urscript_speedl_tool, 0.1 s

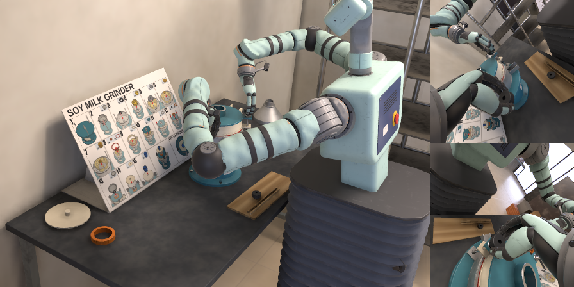R 152 710 1635, 0 100 0, 5 0 -100, 24, tips 13 20 104, 20 56 105, 6 57 105. L 21 722 1453, 0 100 0, -45 1 -90, 24, tips 13 -20 105, 20 -57 105, 5 -58 105. Base. Camera 978, 2 46 89, 100 -5 0

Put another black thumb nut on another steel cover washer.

speedl(in_tool([0.000, 0.000, 0.000, 0.00, 0.00, 0.00]), a=5) # right
rq_move(227) # right
set_thumb([0.000, 0.021, -0.006]) # right
set_index([0.000, 0.000, 0.000]) # right
set_middle([0.000, 0.000, 0.000]) # right
speedl(in_tool([-0.029, -0.033, -0.029, 0.00, 0.00, -1.02]), a=5) # left
rq_move(226) # left
set_thumb([0.000, 0.000, 0.000]) # left
set_index([0.000, 0.000, 0.000]) # left
set_middle([0.000, 0.000, 0.000]) # left
set_base([0.000, 0.000, 0.00])
